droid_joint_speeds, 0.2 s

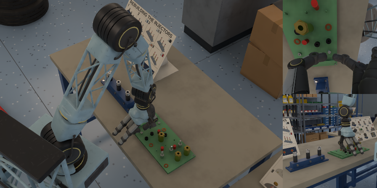R joints 27 25 16 141 -21 18 -147, 442 -85 39, -4 2 -100, -90 44 4, 14, tips 0 -20 158, 30 125 157, 0 17 160, -30 125 157. Torso joints 524. Camera -392 -682 1434, 54 39 -74, 58 -81 0

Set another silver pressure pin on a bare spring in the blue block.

[-0.18, 0.14, -0.18, 0.00, -0.14, -0.17, 0.14, 0.91, 0.000, 0.000, 0.000, 0.000, 0.000, 0.000, 0.000, 0.000, 0.000, 0.000, 0.000, 0.000, 0.000]
